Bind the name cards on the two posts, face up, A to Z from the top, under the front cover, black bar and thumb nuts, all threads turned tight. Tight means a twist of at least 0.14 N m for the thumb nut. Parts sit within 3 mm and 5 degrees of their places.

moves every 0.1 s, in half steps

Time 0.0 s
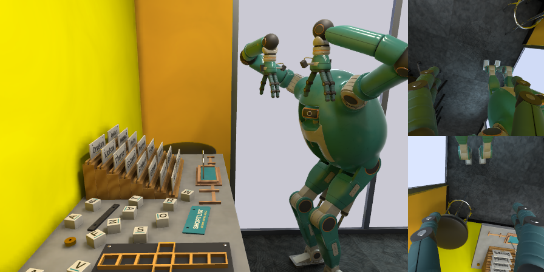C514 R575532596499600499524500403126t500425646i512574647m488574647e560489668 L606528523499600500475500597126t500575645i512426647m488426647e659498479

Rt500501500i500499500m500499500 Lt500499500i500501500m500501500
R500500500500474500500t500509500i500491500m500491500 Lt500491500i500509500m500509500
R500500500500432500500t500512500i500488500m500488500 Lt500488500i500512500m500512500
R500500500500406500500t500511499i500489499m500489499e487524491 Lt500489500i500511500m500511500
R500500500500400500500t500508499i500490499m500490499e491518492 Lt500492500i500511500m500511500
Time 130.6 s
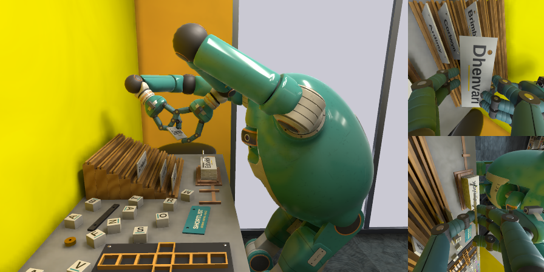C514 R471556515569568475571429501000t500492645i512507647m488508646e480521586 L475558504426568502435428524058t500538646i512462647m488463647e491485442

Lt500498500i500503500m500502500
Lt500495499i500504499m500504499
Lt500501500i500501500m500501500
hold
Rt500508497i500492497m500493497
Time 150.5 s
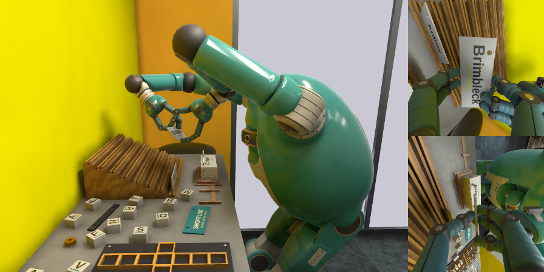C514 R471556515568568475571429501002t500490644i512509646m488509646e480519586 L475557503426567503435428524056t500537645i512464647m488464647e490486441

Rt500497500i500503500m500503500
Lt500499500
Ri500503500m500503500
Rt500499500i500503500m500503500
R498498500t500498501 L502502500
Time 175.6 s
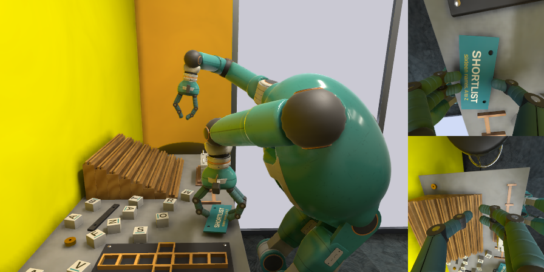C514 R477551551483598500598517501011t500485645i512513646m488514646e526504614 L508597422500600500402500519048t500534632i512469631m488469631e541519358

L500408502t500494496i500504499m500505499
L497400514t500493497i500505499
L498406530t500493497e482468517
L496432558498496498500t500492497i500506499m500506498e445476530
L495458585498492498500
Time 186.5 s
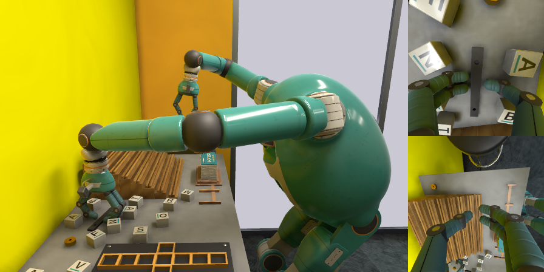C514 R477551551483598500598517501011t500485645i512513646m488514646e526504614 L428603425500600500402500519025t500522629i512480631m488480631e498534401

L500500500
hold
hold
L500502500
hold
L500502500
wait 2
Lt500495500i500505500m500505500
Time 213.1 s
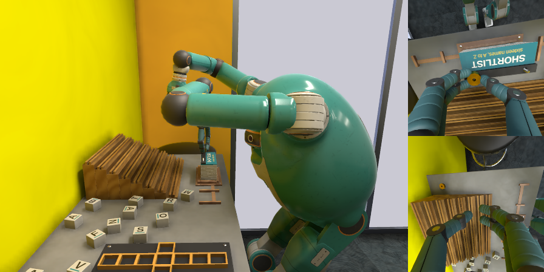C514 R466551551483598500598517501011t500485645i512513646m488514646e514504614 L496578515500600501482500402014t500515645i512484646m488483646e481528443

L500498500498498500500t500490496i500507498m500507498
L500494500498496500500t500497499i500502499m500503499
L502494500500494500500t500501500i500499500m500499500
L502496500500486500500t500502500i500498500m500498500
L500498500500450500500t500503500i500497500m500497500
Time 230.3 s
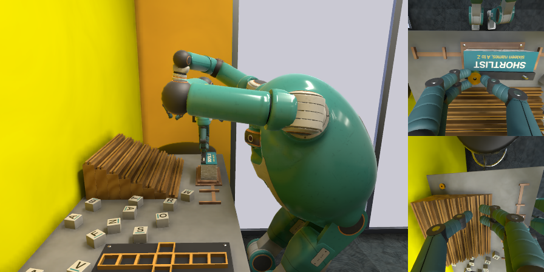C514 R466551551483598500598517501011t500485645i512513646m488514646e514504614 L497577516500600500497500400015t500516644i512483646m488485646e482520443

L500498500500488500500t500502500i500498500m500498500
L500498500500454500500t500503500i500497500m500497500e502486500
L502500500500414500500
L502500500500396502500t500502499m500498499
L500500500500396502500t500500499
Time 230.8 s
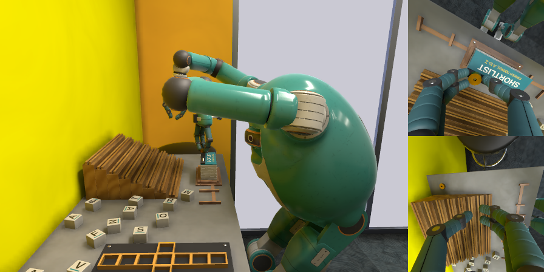C514 R466551551483598500598517501011t500485645i512513646m488514646e514504614 L497577516500600500551500414023t500520645i512480646m488480646e482517444

L500500500500396500500
L500500500500394500500
L500500502500394502500t500501501m500499501
L502500502500394502500m500499501
L502500502500394502500e504480501
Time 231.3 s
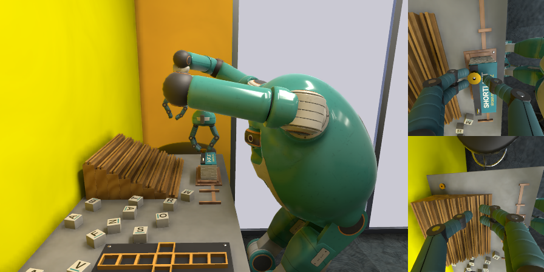C514 R466551551483598500598517501011t500485645i512513646m488514646e514504614 L497577516500600500600500496025t500521645i512479646m488480646e483515444

L500500502500396502500t500502500i500499500m500499500
L498500502500396500500m500499500
L498500500502396500500t500502500i500499500
L498500500500394502500i500499500m500499500
L500500502500394502500e505478503
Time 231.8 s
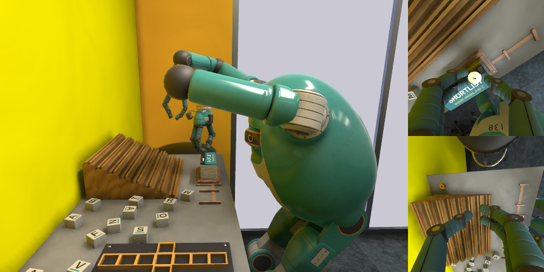C514 R466551551483598500598517501011t500485645i512513646m488514646e514504614 L497576516500600500565500576028t500523645i512479646m488479646e484510444

L500500502500396502500
L498500500500396502500
L496502499500394500500
L498498500502394500500e508474500
L498500498500394502500
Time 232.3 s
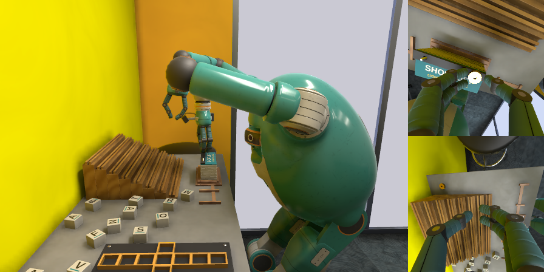C514 R466551551483599500598517501011t500485645i512513646m488514646e514504614 L497577517500600500471500596028t500523645i512478646m488478646e485504445

L498500500500396502500
L498498500500394502500
L498500498500396500500
L498500498500394500500
L498500498500394502500
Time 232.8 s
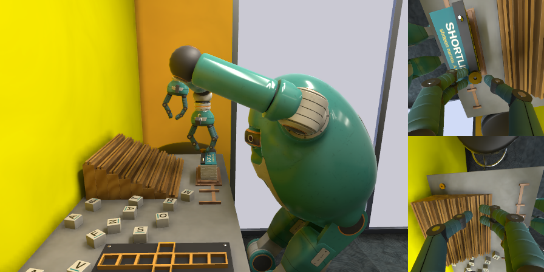C514 R466551551483598500598517501011t500485645i512513646m488514646e514504614 L496577516500600500401500517028t500523645i512478646m488478646e488498445

L500500500500396502500e515468505
L500500498500396500500
L500500498500394502500
L500500498500402502500
L500500498500440500500
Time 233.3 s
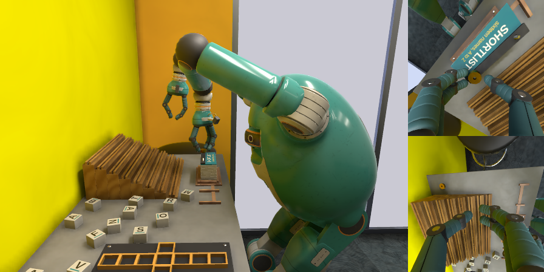C514 R466551551483598500598517501011t500485645i512513646m488514646e514504614 L496577516500600500424500434028t500523645i512478646m488478646e492490448

L500500500500478500500
hold
L500500500
Lt500497500i500504500m500503500
L500502500500502500500m500504500
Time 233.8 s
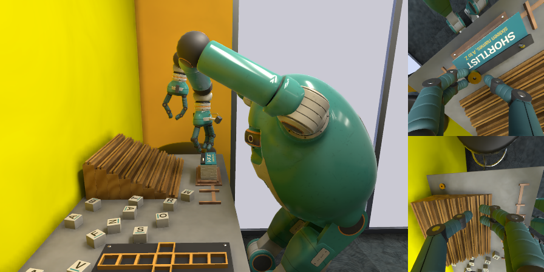C514 R466551551483598500598517501011t500485645i512513646m488514646e514504614 L496577516500600500437500422026t500522645i512480646m488479646e492489448

L500504500500504500500t500496500i500504500m500504500
L500502500500506500500t500496500i500504500m500504500
L500500500500506500500i500504500m500504500
L500500500500506500500t500499500i500502500m500501500
L500500500500504500500t500491496i500507497m500506497
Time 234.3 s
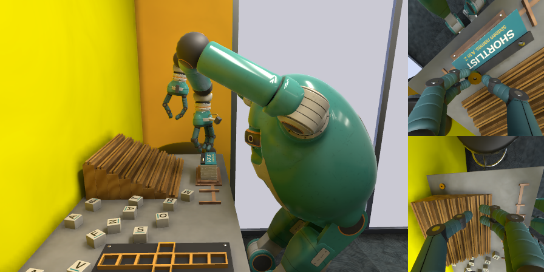C514 R466551551483598500598517501011t500485645i512513646m488514646e514504614 L497577516500600500434500425019t500518645i512482647m488483646e492490448

L500500500500504500500t500483493i500513495m500512495
L500500500500512500500t500482492i500515494m500514495
L500500500500548500500t500482492i500515494m500514495
L500500500500586498500m500513495
L500500502500602498500t500482492i500515494m500513495
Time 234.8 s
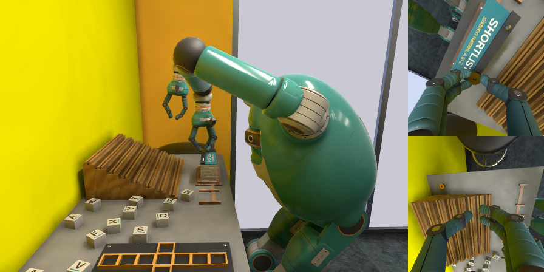C514 R466551551483598500598517501011t500485645i512513646m488514646e514504614 L496577516500600500407500462014t500516644i512484646m488485645e490493447

L500500502500604498500t500483492
L502500502500604500500e491520496
L502500502500606500500t500484493i500514495
L502500500500606498500
L502500500500606498500m500512496
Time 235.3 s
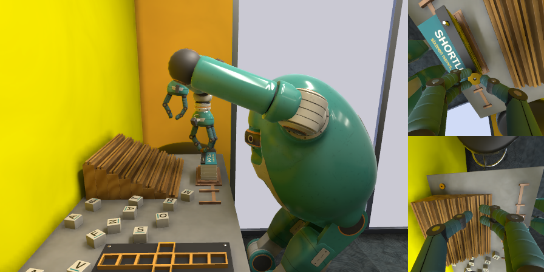C514 R466551551483598500598517501011t500485645i512513646m488514646e514504614 L496577516500600500413500548014t500516644i512485646m488485645e487501445

L502500500500604500500t500485494i500513495
L504500501498606500500t500484493e494518501
L504500501498606498500i500514495
L502502500500604498500
L502502500500604498500e495516497
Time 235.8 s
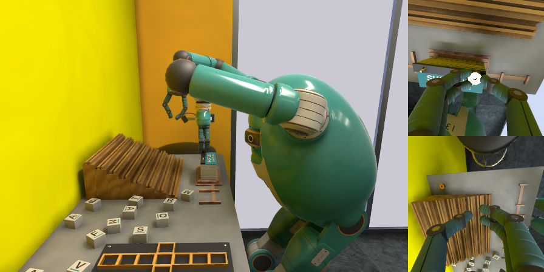C514 R466551551483598500598517501011t500485645i512513646m488514646e514504614 L497577517500600500492500600014t500516644i512485646m488486646e485507445

L502500500500602498500t500485494i500513495m500510496
L502500500500576500500
L502500500500548500500
L502500500500524500500t500486494i500512495
Li500512496m500509497
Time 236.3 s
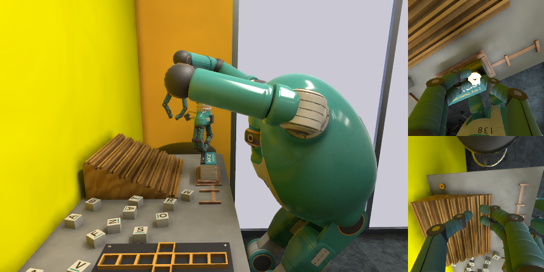C514 R466551551483599500598517501011t500485645i512513646m488514646e514504614 L497577517500600500551500586014t500516644i512484646m488486646e484510445

Lt500487495
hold
L500500500500506500500t500485493i500514494m500511495
L502500500500536498500t500479490i500519492m500516493
L502500500500562498500t500478489m500517493
L500500500500544500500t500477489i500520492m500518493
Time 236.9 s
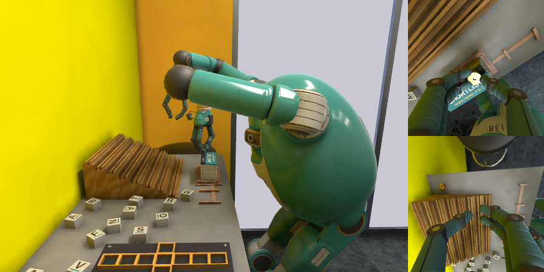C514 R466551551483598500598517501011t500485645i512513646m488514646e514504614 L497577516500600500570500571013t500515644i512484646m488486646e483511444

L500502500500516500500
Lm500518492
Li500521491
hold
L502500500500512500500
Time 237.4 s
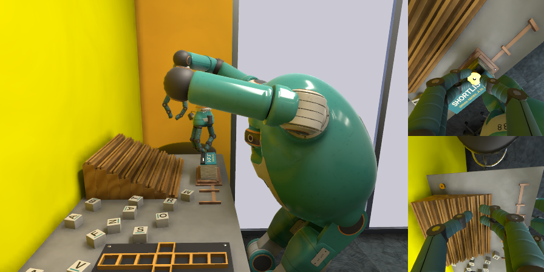C514 R466551551483598500598517501011t500485645i512513646m488514646e514504614 L497577516500600500575500566013t500515644i512484646m488486646e483512444

L502500500500542500500
L502500498500560498500e498504498
L502500500500540498500
L500500500500512500500
hold
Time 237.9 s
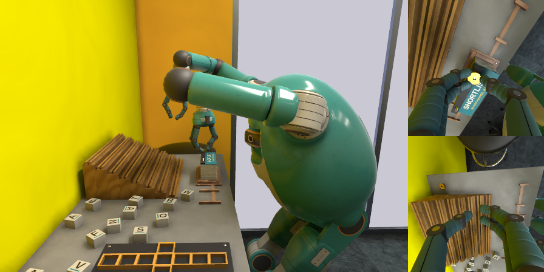C514 R466551551483598500598517501011t500485645i512513646m488514646e514504614 L497577516500600500592500539013t500515644i512484646m488486646e483512444

hold
L502500500500536500500
L502500500500564498500
L502500500500546498500
L500502500500518500500
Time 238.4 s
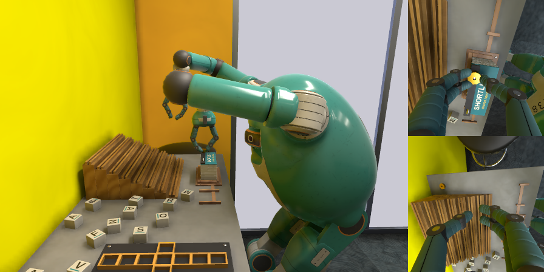C514 R466551551483598500598517501011t500485645i512513646m488514646e514504614 L497577516500600500599500512013t500515644i512484646m488486646e483514444

hold
hold
L502500500500514500500
L502500500500526500500
L502502500500518498500
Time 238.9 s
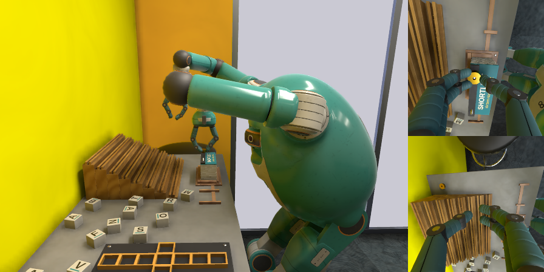C514 R466551551483598500598517501011t500485645i512513646m488514646e514504614 L497577516500600500600500502013t500515644i512484646m488486646e483514444

hold
L502500502500502500500
hold
L502502502500504500500
L502502502500516500500
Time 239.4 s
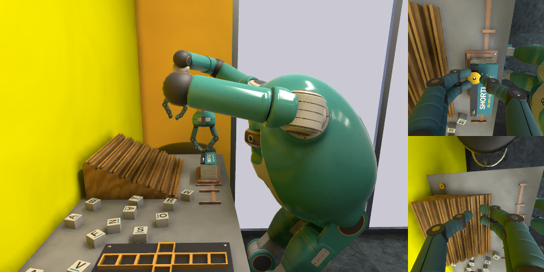C514 R466551551483598500598517501011t500485645i512513646m488514646e514504614 L497577516500600500600500497013t500515644i512484646m488487646e483515444

L502502500500526500500
L502500500500520500500
L502500502
hold
Lt500478489i500524490m500516493
R498500502t500495500i500505500m500505500 Lt500483492i500518493m500512495
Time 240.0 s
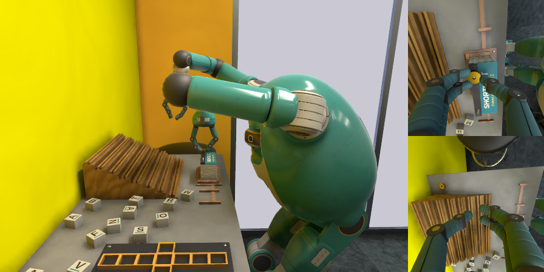C514 R466551551483598500598517501011t500485645i512513646m488514646e514504614 L497577516500600499599500485013t500515644i512483646m488487645e483515444

R483504505500498498500t500488500i500512500m500512500 Lt500494498i500506498m500504499
R464512507501496496500 Lt500501500i500499500m500499500
R440518512499494494500 Lt500502500i500499500m500498500
R420522514500492492500 Lt500503500i500498500m500497500
R409520516502490492500 Lt500504500i500497500m500496500
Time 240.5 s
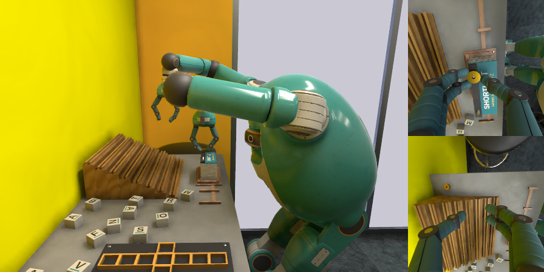C514 R454554553488599499599512505034t500474645i512525646m488525646e508506611 L497577516500600500599500485018t500517644i512479647m488485646e483515444

R405514517502490490500e445508458 L500498502t500508500i500494499m500489500
R402502519502490490500e447504452 L500480500t500507501i500494500m500488501
R402492519502490492500e442506443 L497460495t500505501i500497500m500489501
R407496516501490494500e445508440 L487446473t500503501m500496501
R416506513501490494500e448510436 L476442446i500501500m500501500
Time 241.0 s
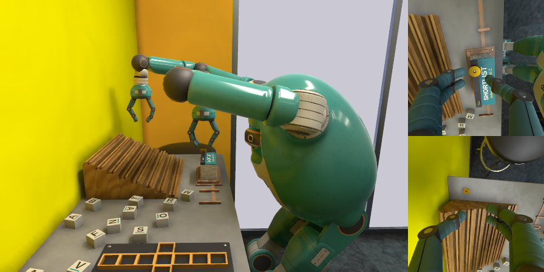C514 R428555558497600499599503515035t500473645i512525646m488525646e492509596 L496570514500600500599500484036t500525645i512474647m488472647e483511441

R439530510501492496500e461516453 L467458422500500498500
R466550505500496498500 L461476410
R485558503 L458484408
R496562501 L458486406e514500403
R500562500 L458486406500500500500e522496404
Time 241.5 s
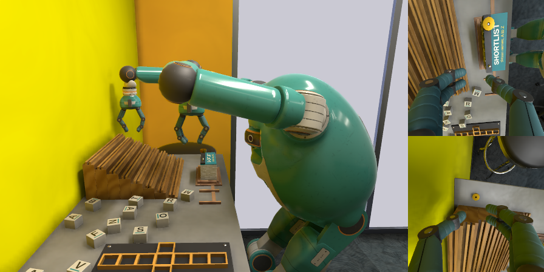C514 R418568560500600500598500519035t500473645i512525646m488525646e486515590 L486562489500600500599500484035t500526646i512474647m488474647e485509416

R500562500 L459486404
R500560498 L458486406
R500558500 L458486408
R500550500 L459486410500500500500
R502540500 L459488410
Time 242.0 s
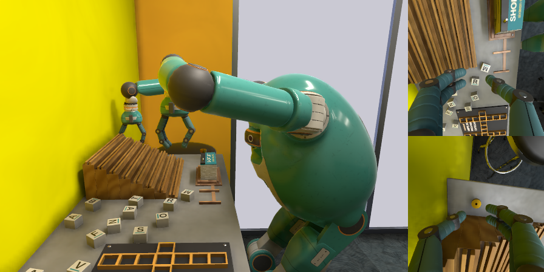C514 R418584560500600500598500519035t500473645i512525646m488525646e486522591 L475558463500600500599500485035t500526646i512474647m488474647e494510392

R500522500 L467490430e532496452
L479492453
L488496477
L497500493
hold
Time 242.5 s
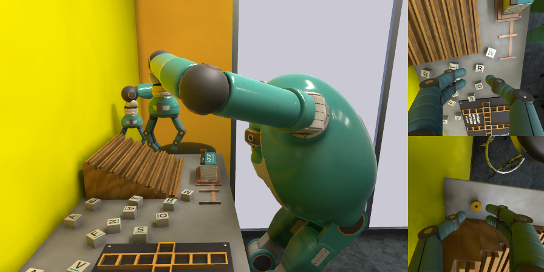C514 R418587560500600500598500519035t500473645i512525646m488525646e486524592 L470557451500600500599500485035t500526646i512474647m488474647e499510384

hold
hold
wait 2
R500514500
R500528500
R500536500
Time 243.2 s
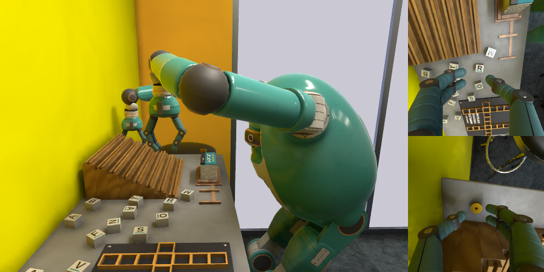C514 R418591560500600500598500519035t500473645i512525646m488525646e485525592 L470557451500600500599500485035t500526646i512474647m488474647e499510384

R498534500
R498530500
R500522500
R500512500e496498497
hold
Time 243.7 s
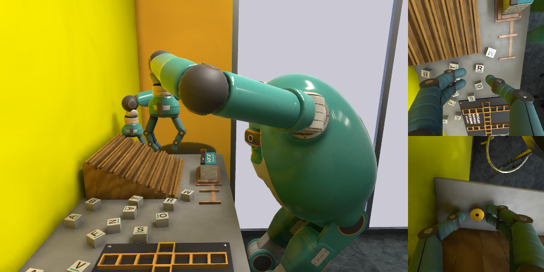C514 R418597560500600500598500519035t500473645i512525646m488525646e485528591 L470557451500600500599500485035t500526646i512474647m488474647e499510384

hold
hold
hold
Rt500504500i500497500m500496500
Rt500508500i500493500m500493500
Rt500506498i500496499m500495499
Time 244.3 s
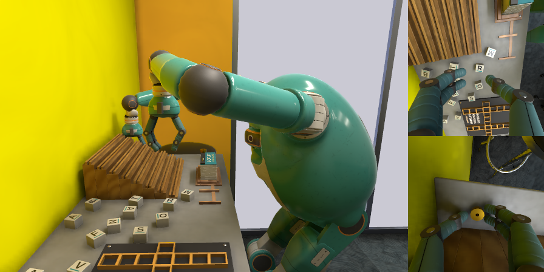C514 R418597560500600500598500519029t500477645i512523646m488522646e485528591 L470557451500600500599500485035t500526646i512474647m488474647e499510384

Rt500502500i500498500m500498500
Rt500503501i500496501m500496501
Rt500502501i500497501m500497501
Rt500504500i500496500m500495500
Rt500506498i500495498m500494498
